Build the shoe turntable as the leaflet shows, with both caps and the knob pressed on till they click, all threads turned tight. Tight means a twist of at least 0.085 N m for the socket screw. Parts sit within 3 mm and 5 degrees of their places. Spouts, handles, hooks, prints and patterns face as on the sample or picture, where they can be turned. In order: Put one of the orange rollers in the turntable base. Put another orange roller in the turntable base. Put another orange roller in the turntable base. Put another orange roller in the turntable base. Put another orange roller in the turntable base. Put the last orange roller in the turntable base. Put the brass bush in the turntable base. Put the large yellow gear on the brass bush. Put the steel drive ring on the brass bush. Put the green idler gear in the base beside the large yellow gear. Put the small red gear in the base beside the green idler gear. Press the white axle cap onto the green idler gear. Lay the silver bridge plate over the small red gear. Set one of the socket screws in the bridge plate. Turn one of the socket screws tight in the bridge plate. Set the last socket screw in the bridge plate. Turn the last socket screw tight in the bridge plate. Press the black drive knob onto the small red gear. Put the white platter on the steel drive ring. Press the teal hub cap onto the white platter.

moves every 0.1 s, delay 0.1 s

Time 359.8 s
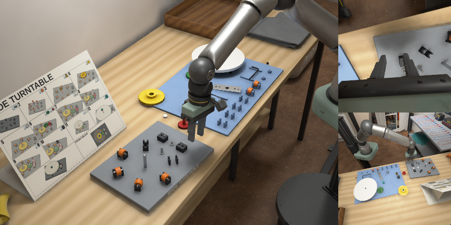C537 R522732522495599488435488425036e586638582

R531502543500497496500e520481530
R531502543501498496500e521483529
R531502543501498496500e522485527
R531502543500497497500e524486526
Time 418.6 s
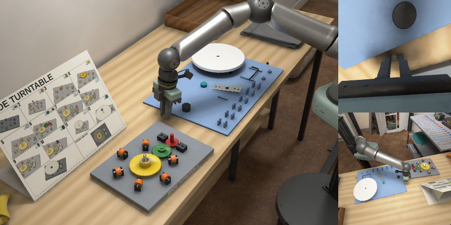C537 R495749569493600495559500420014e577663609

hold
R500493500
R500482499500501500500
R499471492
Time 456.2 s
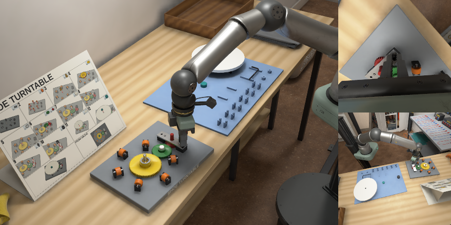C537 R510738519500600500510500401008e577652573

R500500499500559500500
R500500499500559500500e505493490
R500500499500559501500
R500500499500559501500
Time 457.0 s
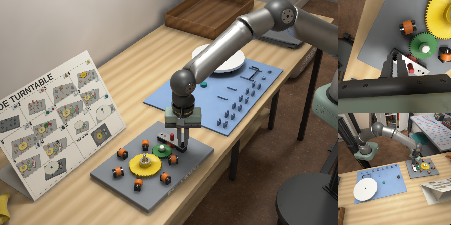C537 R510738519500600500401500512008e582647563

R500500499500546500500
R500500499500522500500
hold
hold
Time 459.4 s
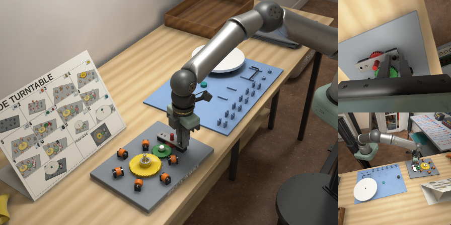C537 R510738519500600500567500426017e576654575

R500500499500441500500e495511509
R500500500500441500500
R500501500500440500500
R500500500500440500500
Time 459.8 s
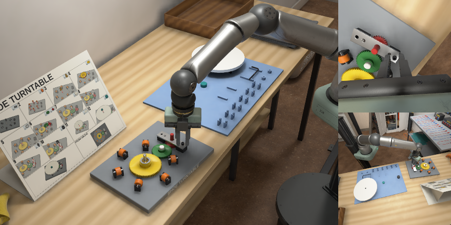C537 R510738519500600500600500506017e574659579

R500500500500441500500e496511508
R500500500500441500500
R500501500500441500500
R500500499500441500500e497510506
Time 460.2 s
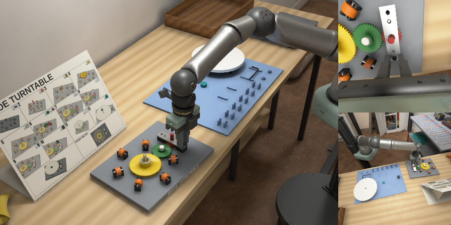C537 R510738519500600500557500582017e572663582

R500500500500441500500
R500500501500441500500
R501500500500445500500e497509505
R500500500500466500500
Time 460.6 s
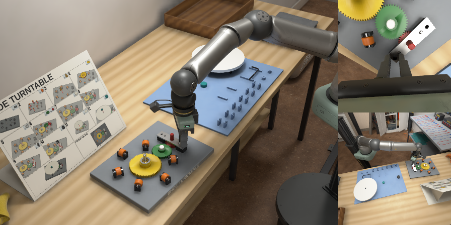C537 R510738519500600500472500596017e571666584

R499500500500488500500
R500500500
hold
R500500500500500500483
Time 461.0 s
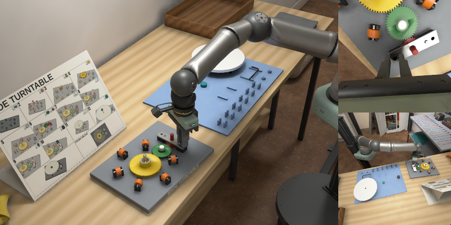C537 R510738519500600500453500588017e571668585

hold
hold
hold
R500500499500504500500
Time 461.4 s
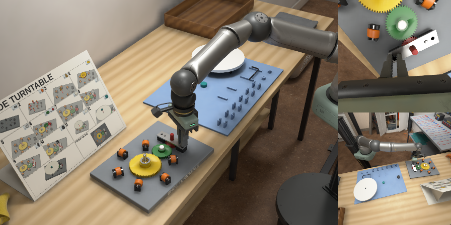C537 R510738519500600500453500588008e571668585

R500500499500525500500
R500500499500547500500
R500500499500557500500e502494496
R500500499500559500500
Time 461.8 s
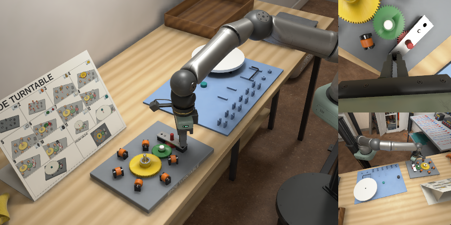C537 R510738519500600501499499600008e571666584

R500500499500559500500
R500500499500559501500e504490496
R500500499500559501500
R500500499500559500500
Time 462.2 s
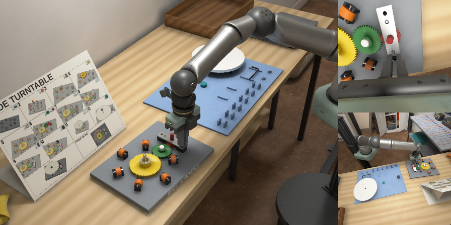C537 R510738519500600500578500563008e573662582

R500500499500559500500e503492493
R500500499500559500500
R500500499499559500500
R500500499500559500500
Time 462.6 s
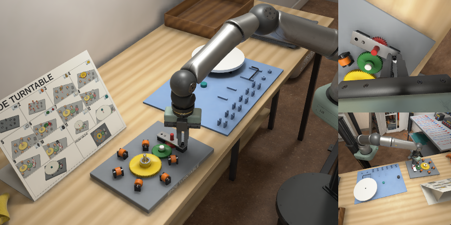C537 R510738519500600500598500478008e574658579

R500500499500559500500e505491492
R500500499500559501500
R500500499500560501500e504492492
R500500499500559500500
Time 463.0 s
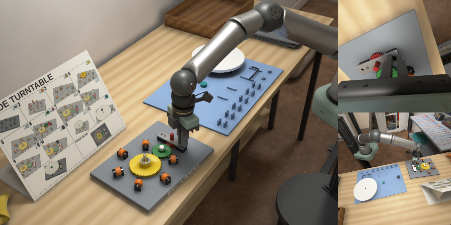C537 R510738519500600500544500410008e576654575

R500500499499559500500
R500500499500559500500
R500500499500559500500e505493490
R500500499500559500500
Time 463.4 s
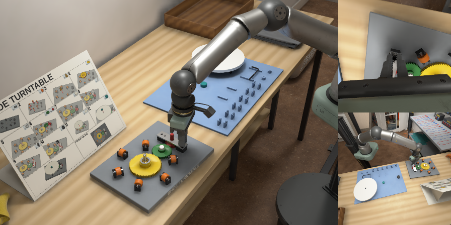C537 R510738519500600501457501410008e579651570

R500500499500559500500
R500500499500559501500
R500500499500559501500e506494490
R500500499500559500500
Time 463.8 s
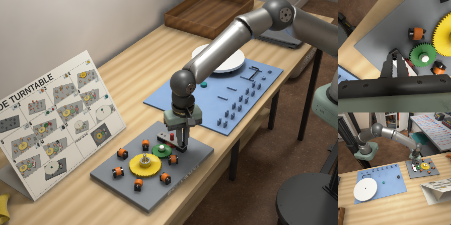C537 R510738519500600500403500478008e581648565

R500500499500559500500
R500500499500555501500
R500500499500534501500
R500500499500512500500
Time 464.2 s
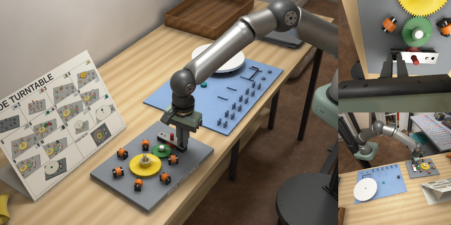C537 R510738519500600500417500556008e583646559

hold
hold
R500500499500499500510
R500500499500499500509
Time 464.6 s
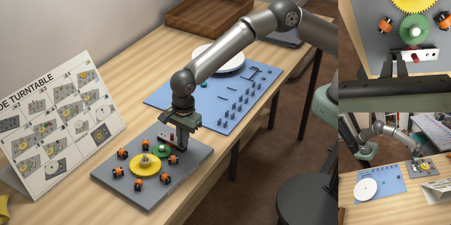C537 R510738519500600500421500561008e584646558

hold
hold
R500500501500495500500
R500500501500475500500e497502510
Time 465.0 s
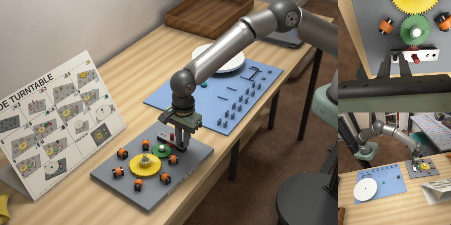C537 R510738519500600500420500559017e584646558

R500500501500453500500
R500501501500442500500
R501500499500441500500
R500500500500441499500e494506515
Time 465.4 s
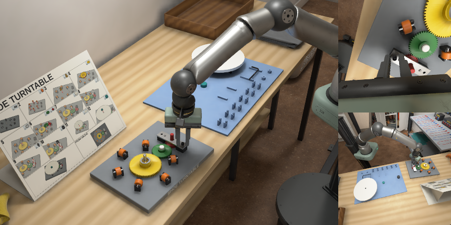C537 R510738519500600500400500493017e582647563

R500500500500441499500
R500501500500441500500
R500500499500441500500
R500500500500441500500e494509514
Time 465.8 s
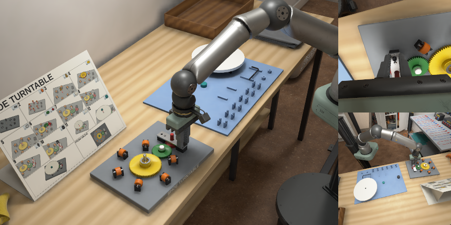C537 R510738519500600500443500418017e580649568

R500500500500441500500
R500500501500441499500
R500500500500441499500
R500501500500441500500e494510511
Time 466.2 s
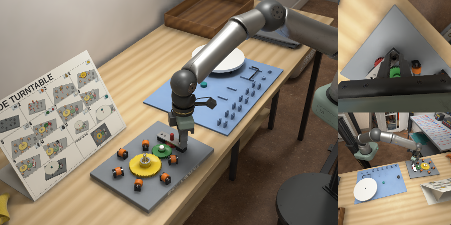C537 R510738519500600500529500404017e577653573

R500500500500441500500
R500500500500440500500
R500500500500441500500e495510509
R500500500500441500500
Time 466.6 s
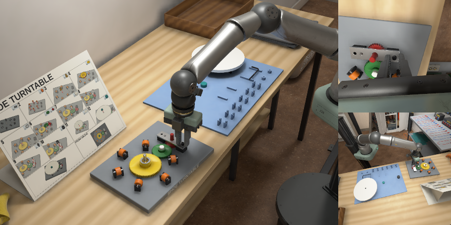C537 R510738519500600500593500463017e575656577

R500501500500441500500
R500500500500441500500e496510507
R500500500500441500500
R500500500500441500500
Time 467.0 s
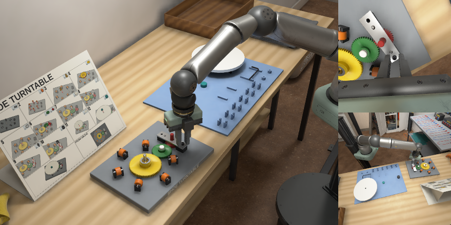C537 R510738519500600500587500550017e573661581

R501500499500441500500e496511506
R500500500500441500500
R500501501500441500500
R500500500500441500500e497510505
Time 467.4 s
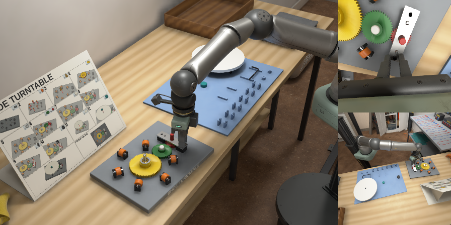C537 R510738519500600500515500599017e572665584

R500501500500445500500
R499500500500465500500
hold
hold
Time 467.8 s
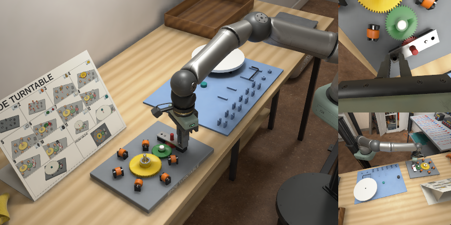C537 R510738519500600500452500588017e571668585

hold
R501500500500500500483
hold
hold
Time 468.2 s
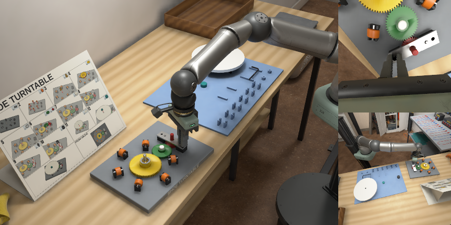C537 R510738519500600500452500588008e571668585

hold
R500500499500514500500
R500500499500537500500e501496497
R500500499500553500500
R500500499500558500500
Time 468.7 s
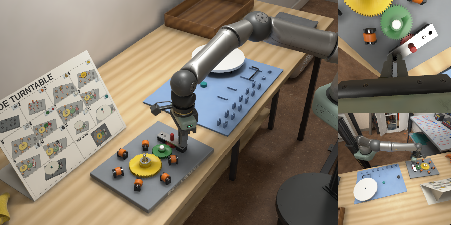C537 R510738519500600500477500597008e571667585

R501500499500559500500e503492496
R501500499500559500500
R500500499500559500500
R500500499500560500500e503492495
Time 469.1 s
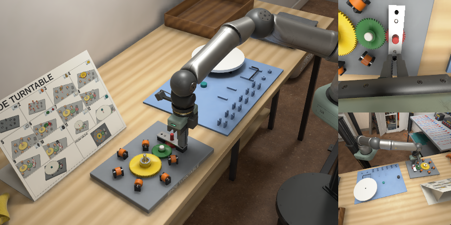C537 R510738519500600500561500579008e572663582

R500500499500560500500
R500500499500559500500
R500500499500559500500
R500500499500559500500e504491493
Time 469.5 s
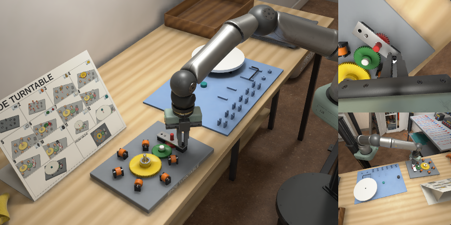C537 R510738519500600500600500501008e574659579

R500500499500559500500
R500500499500559500500
R500500499500559501500e505491492
R500500499500559501500
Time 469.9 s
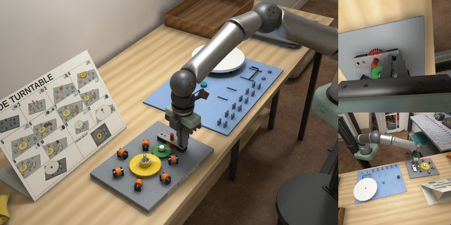C537 R510738519501600500563500422008e576655575

R500500499500559500500
R500500499500559500500
R500500499500559500500e505493490
R500500499500559500500
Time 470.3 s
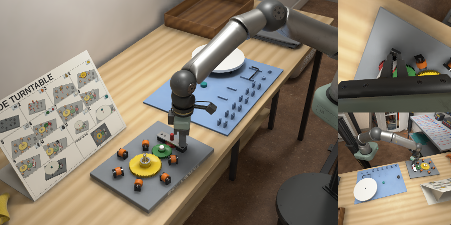C537 R510738519500600500478500402008e578651571

R500500499500559500500
R500500499500559500500e505494489
R500500499500560501500
R500500499500559501500
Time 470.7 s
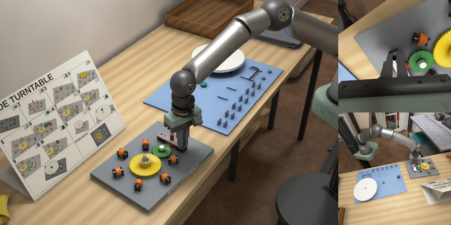C537 R510738519501600500410501456008e580648566

R500500499500559500500e505496489
R500500500500559500500
R500500500500546500500
R500500499500522500500
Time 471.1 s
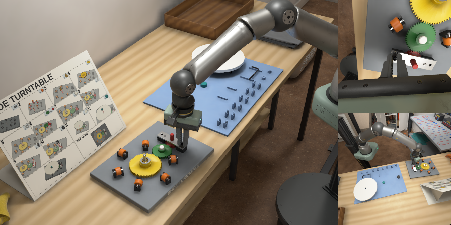C537 R510738519500600500410500543008e583646561

hold
hold
R500500500500499500510
R500500500500499500509
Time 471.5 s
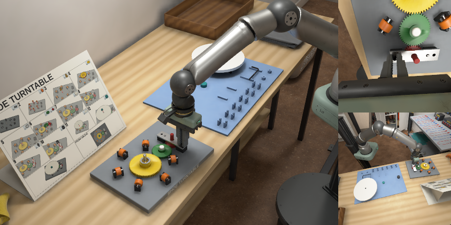C537 R510738519500600500420500560008e583646559

hold
hold
R500500500500496500500
R500500500500475500500
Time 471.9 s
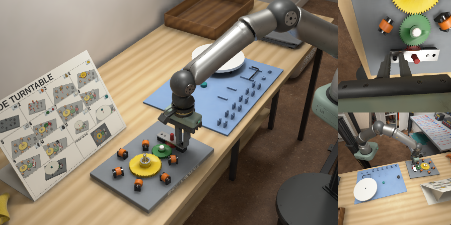C537 R510738519500600500420500560017e583646559

R500500500500453500500
R500500501500443500500e494505515
R500500500500441500500
R500500500500441500500
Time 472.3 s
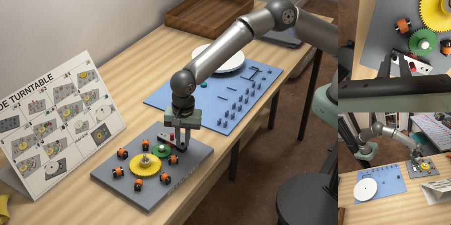C537 R510738519500600500400500505017e582647563

R500500499500441500500e494506514
R500501500500441500500
R500501501500441499500
R501500500500441499500
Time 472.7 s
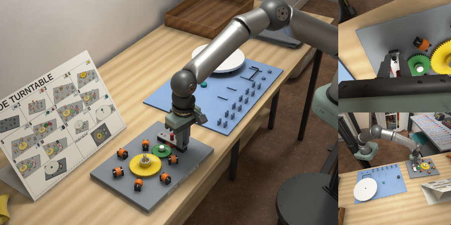C537 R510738519500600500434500425017e579649569

R500500500500441500500e494509513
R500499500500441500500
R500500500500441500500
R500500500500440500500
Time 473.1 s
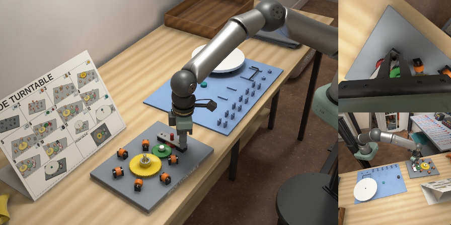C537 R510738519500600500518500402017e577653574

R500500500500441500500e495510511
R500501500500441500500
R500501500500441500500
R500500500500441500500e495511508
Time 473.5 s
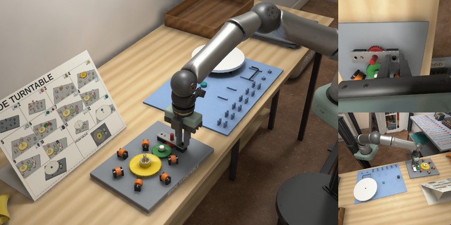C537 R510738519500600500588500453017e575657578

R500500500500441500500
R500500500500441500500
R500500500501441500500e496511506
R500500500500441500500
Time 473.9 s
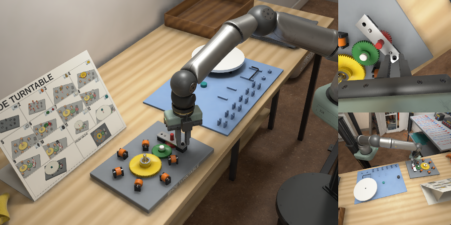C537 R510738519500600500592500540017e573661581

R500500500500440500500
R501500500500440500500
R500501500500441500500e496511505
R499500500500441500500
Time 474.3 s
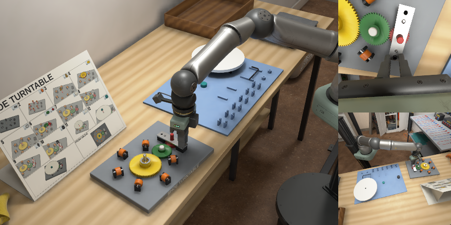C537 R510738519500600500525500597017e572665583

R500500500500445500500
R500500500500466500500
R500500500500488500500
hold
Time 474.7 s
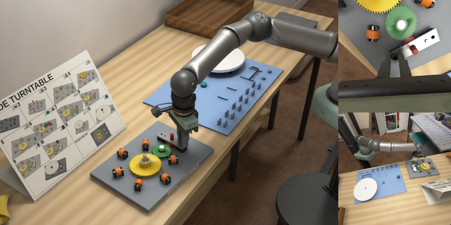C537 R510738519500600500454500589017e571668585

hold
R500500500500500500483
hold
hold
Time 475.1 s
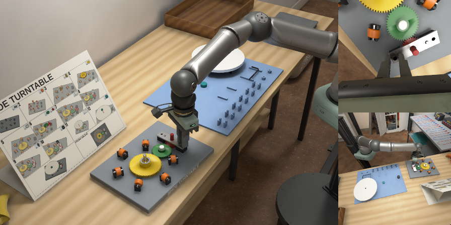C537 R510738519500600500452500588011e571668585

hold
R500500500500505500500e499503501
R500500499500525500500
R500500499500547500500
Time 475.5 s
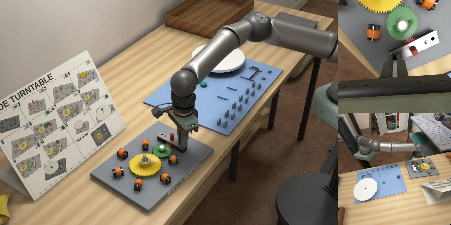C537 R510738519500600500455500589008e571668585

R501500499500557500500e502492496
R501500499500559500500
R500500499500559500500
R500500499500559500500e503492495
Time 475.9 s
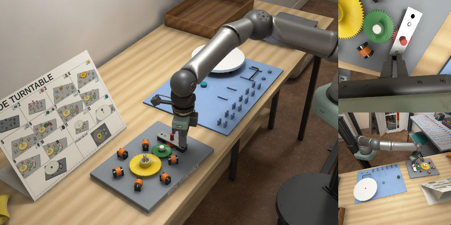C537 R510738519500600500532500595008e572665583

R500500499500559500500
R500500499500559500500
R500500499500560500500e504491494
R500500499500560500500
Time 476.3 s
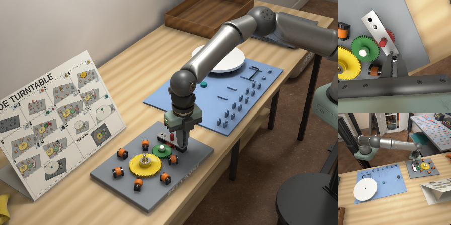C537 R510738519500600500594500535008e573661581

R500500499500559500500
R500500499500559500500e504491493
R500500499500559500500
R500500499500559500500
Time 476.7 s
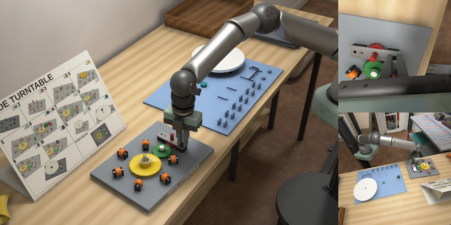C537 R510738519500600500585500448008e575657578

R500500499500559501500e505491491
R500500499500559501500
R500500499500559500500
R500500499500559500500
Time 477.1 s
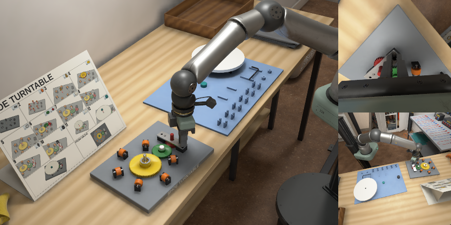C537 R510738519500600500512500401008e577653573

R500500499500559500500e504493490
R500500499500559500500
R500500500500559500500
R500500500500559500500e505495489
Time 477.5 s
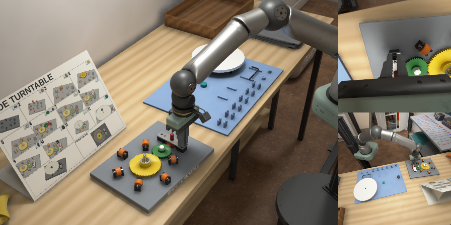C537 R510738519500600500430500429008e579649568

R500500500500560500500
R500500500500560500500
R500500499500559500500
R500500500501555500500e505496489
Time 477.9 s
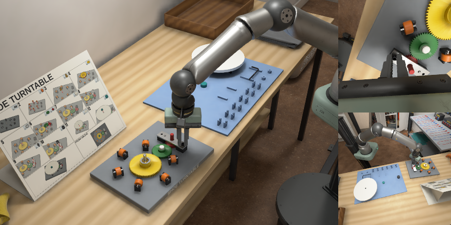C537 R510738519500600500401500511008e582647563

R500500500501534500500
R500500500500512500500
hold
hold
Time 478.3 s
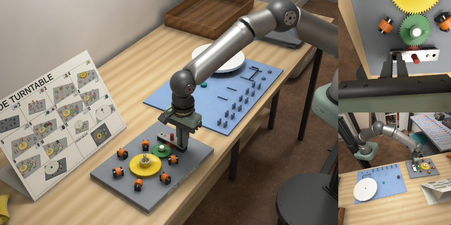C537 R510738519500600500420500560008e583646560

R500500500500499500510
R500500500500499500509
hold
R500500500
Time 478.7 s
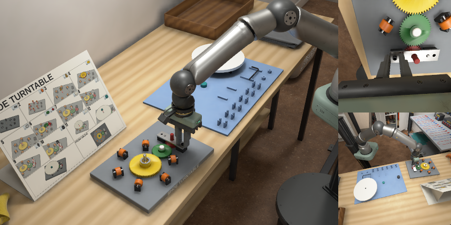C537 R510738519500600500420500560018e583646560

R500500500500496500500
R500500500500475500500
R500500500500453500500
R500500500500443500500e495504514
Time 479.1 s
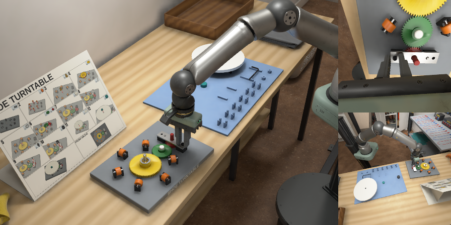C537 R510738519500600500411500546017e583646560

R500500500500441500500
R500500500500441500500
R501500499500441500500e494507514
R500500500500441500500
